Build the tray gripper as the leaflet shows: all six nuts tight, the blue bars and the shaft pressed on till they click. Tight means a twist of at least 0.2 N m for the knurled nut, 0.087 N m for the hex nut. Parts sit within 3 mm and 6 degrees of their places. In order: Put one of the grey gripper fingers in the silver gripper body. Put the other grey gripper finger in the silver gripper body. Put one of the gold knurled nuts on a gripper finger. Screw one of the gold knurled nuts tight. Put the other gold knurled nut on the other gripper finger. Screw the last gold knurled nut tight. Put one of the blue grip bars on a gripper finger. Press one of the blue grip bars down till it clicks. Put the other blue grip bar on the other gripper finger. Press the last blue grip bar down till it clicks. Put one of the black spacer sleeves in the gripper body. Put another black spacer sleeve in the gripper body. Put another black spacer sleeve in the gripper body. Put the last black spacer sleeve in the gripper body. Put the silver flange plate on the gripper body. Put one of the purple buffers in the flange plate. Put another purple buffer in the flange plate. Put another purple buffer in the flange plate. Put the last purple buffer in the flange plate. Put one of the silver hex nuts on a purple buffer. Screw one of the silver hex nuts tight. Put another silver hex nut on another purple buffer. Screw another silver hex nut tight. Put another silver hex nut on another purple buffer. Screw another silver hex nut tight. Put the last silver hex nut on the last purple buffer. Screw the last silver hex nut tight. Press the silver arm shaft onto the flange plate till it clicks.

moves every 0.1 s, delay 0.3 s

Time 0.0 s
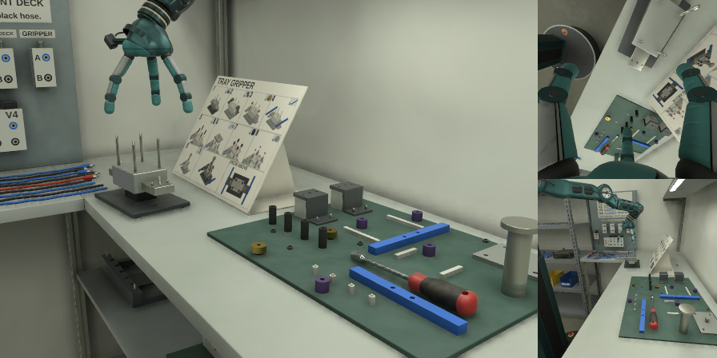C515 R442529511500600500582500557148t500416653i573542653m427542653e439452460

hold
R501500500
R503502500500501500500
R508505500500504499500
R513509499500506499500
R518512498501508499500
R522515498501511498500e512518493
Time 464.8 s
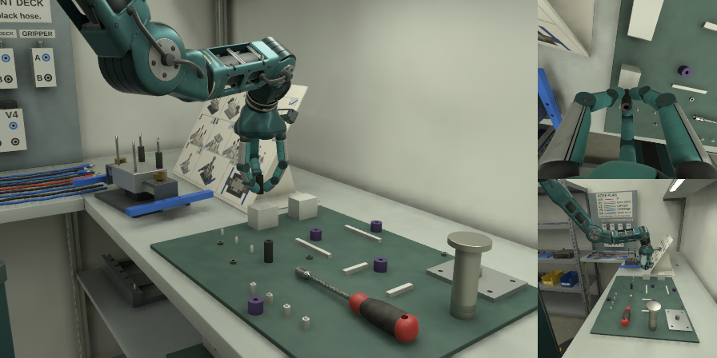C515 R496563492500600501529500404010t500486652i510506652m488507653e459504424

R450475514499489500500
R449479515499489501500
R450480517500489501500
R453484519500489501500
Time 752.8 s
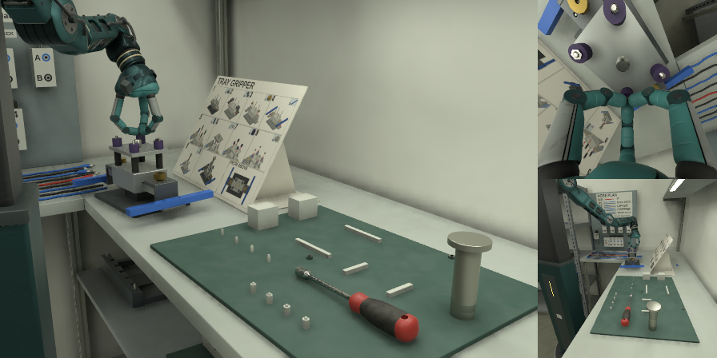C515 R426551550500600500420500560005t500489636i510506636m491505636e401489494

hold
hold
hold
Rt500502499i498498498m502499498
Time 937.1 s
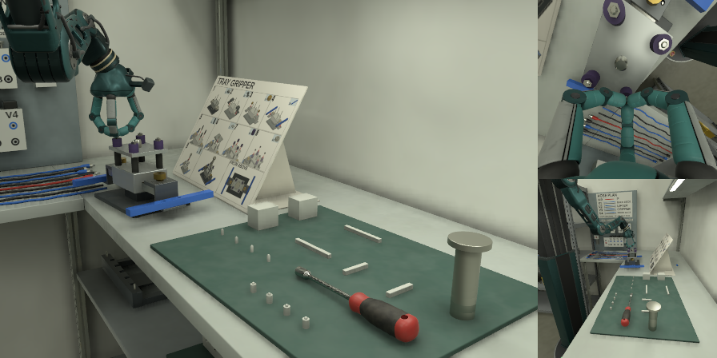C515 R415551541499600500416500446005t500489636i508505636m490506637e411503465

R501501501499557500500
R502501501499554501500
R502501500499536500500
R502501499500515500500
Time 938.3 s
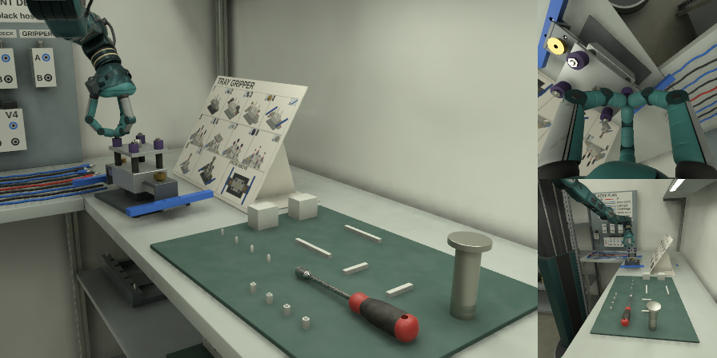C515 R415551541500600500423500564005t500490636i509505637m490506637e409478488

R500501499501441500500t500497500i502501500m497502500
R500501499501440500500t500497500i503501500m497502500
R500501500500440500500i502501500
R500500500501440500500i502501500
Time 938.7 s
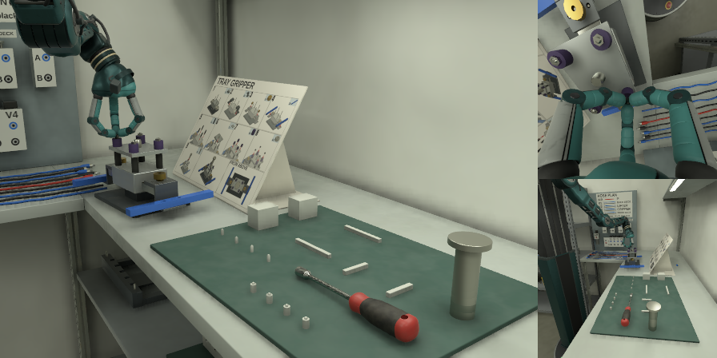C515 R416551541499600500401499511009t500487636i511506637m489507637e408490479

R500499501501441500500
R501499500501441501500
R501500500501444501500m501500500
R501500501502463501500
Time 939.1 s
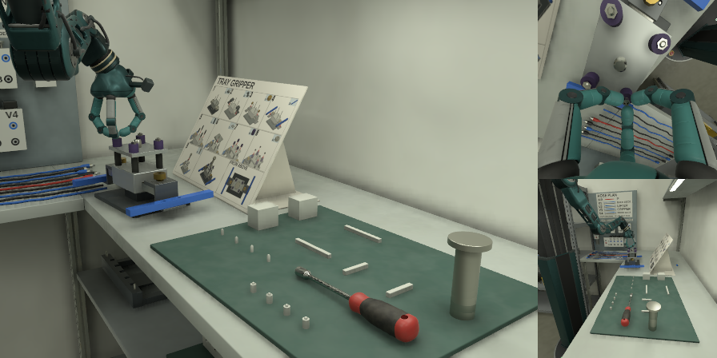C515 R415551541500600499427499432014t500485636i513507637m486508637e410503466

R500499501502484500500
hold
hold
hold
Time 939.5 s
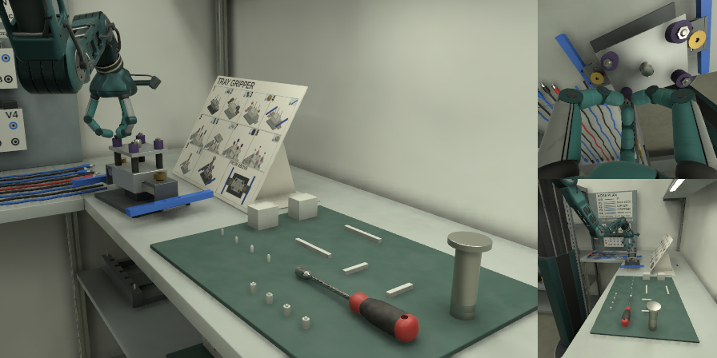C515 R416551541500600500482500402014t500485636i513508637m487508637e415507459

hold
Rt500504501i495497500m505497500
hold
Rt500505500m505497499
Ri495497499m501499499
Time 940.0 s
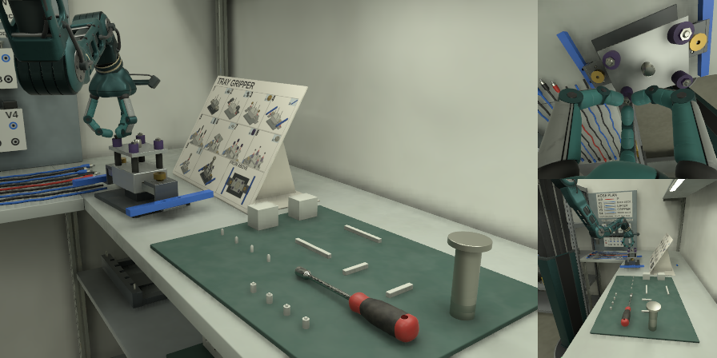C515 R415551541500600500483500401014t500485636i513508637m487508637e415508459

R500501500499501500500t500500499i495497499
R501501500499505500500t500501499i498499499m502499499
R500501499500523500500t500503498i496498497m505497497
R500502500500544500500t500504498i496498496m506496496
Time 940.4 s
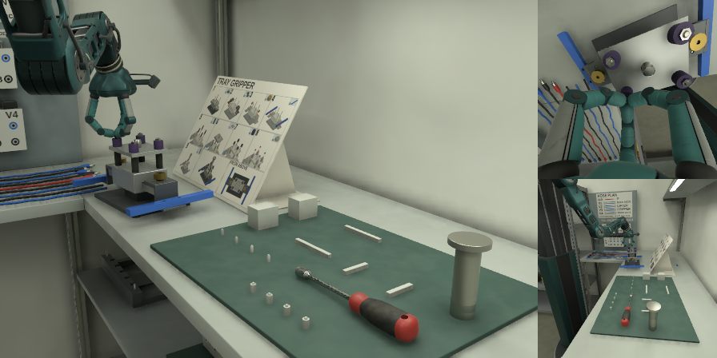C515 R415551541500600501483501401005t500489637i509505637m490506637e415508459

R500502500500555500500
R500501500499558500500
R500501500499559500500
R500501501499559500500
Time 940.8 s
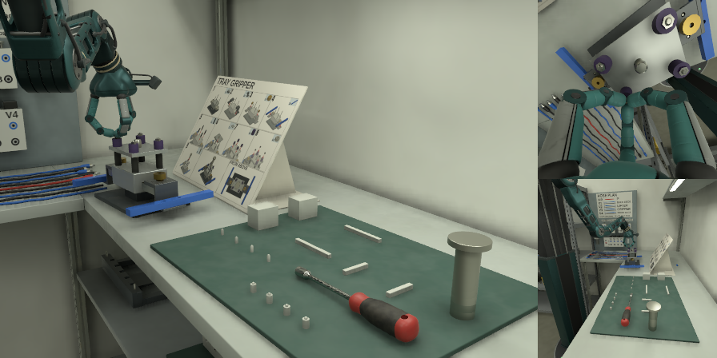C515 R415551541500600500453500412005t500489637i508505637m490506637e413506461

R501501501500559499500
R501501501499559499500
R501501500499558500500
R501501501499554500500
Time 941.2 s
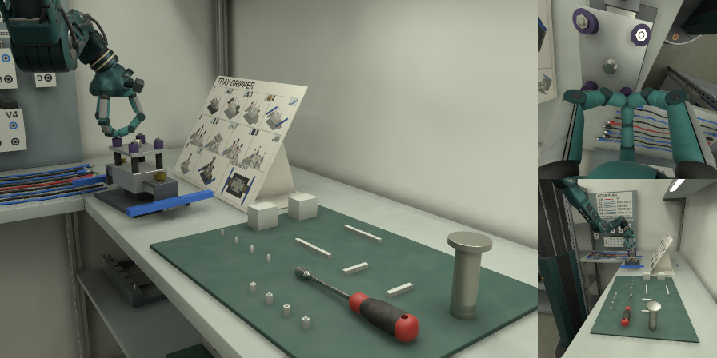C515 R415551541499600500403499475005t500489636i508505637m490506637e409498471

R502501500499536500500
hold
R502501499500503501500
hold
